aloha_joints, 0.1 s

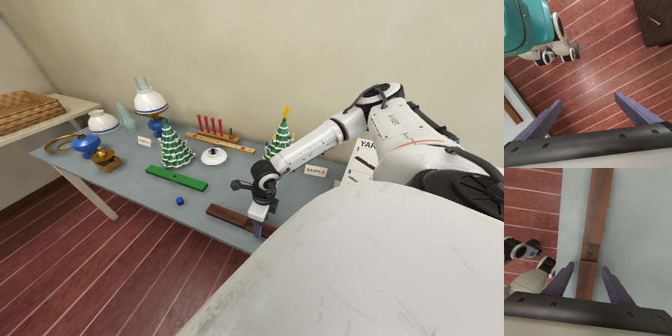R joints 91 69 -125 126 -112 63 42, 313 -299 39, 0 0 -100, 35 -93 0, 68. L joints 4 131 16 127 134 -79 38, 299 299 361, 0 0 -100, 0 100 0, 128. Torso joints 387. Base. Head -46 43. Camera 127 -59 602, 51 -52 -68, -72 -70 0
[0.063, 2.291, 0.283, 2.224, 2.344, -1.384, 0.661, 1.00, 1.587, 1.199, -2.189, 2.205, -1.949, 1.096, 0.734, 0.53, 0.387, 0.000, 0.000, 0.000, -0.799, 0.752]

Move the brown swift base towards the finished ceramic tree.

[0.064, 2.290, 0.282, 2.225, 2.344, -1.384, 0.661, 1.00, 1.539, 1.170, -2.196, 2.169, -1.986, 1.055, 0.751, 0.53, 0.387, 0.000, 0.000, 0.000, -0.799, 0.752]
